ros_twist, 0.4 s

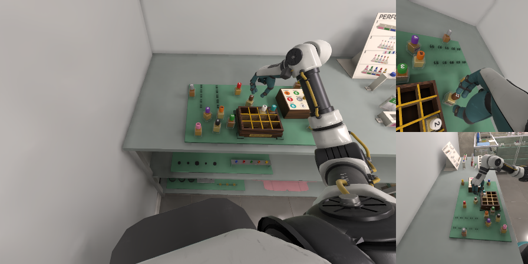R 510 -415 119, -3 2 -100, 88 47 -1, 22, tips 15 28 125, 24 66 126, 7 65 125, -10 40 66, -21 39 59. Base. Camera 79 -26 579, 55 -16 -82, -28 -96 1

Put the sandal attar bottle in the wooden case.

twist: {linear: {x: 0.042, y: 0.013, z: -0.036}, angular: {x: -0.03, y: -0.05, z: -0.58}}
gripper: {position: 0.022}
thumb: {thumb_x: 0.000, thumb_y: 0.000, thumb_z: 0.000}
index: {index_x: 0.000, index_y: 0.000, index_z: 0.000}
middle: {middle_x: 0.000, middle_y: 0.000, middle_z: 0.000}
ring: {ring_x: 0.000, ring_y: 0.000, ring_z: 0.000}
little: {little_x: 0.000, little_y: 0.000, little_z: 0.000}
cmd_vel: {linear: {x: 0.000, y: 0.000}, angular: {z: 0.000}}
